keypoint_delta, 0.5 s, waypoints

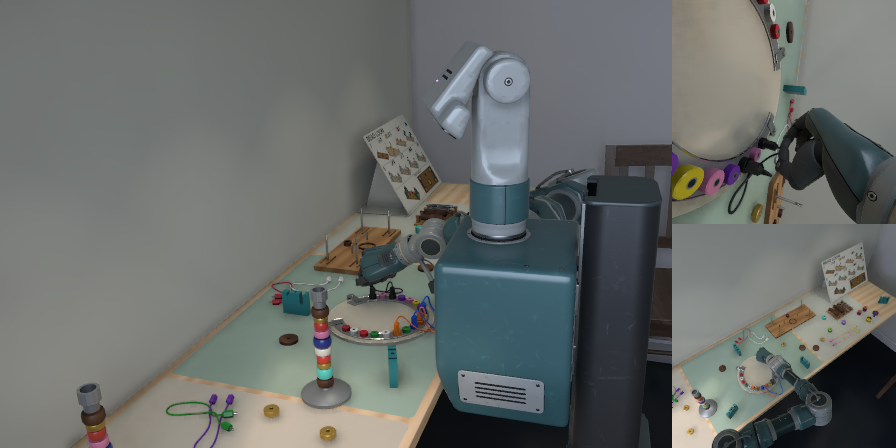R 41 653 1497, -24 66 71, -95 -1 -31, 0, tips 18 40 106, 20 49 107, 6 46 62, -10 43 55, -22 42 50. Base. Camera 699, -2 32 95, 100 6 0

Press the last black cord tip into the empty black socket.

R500491499512499504486499496t500488501i497517501m500498510r500497509l501497507 B500500500
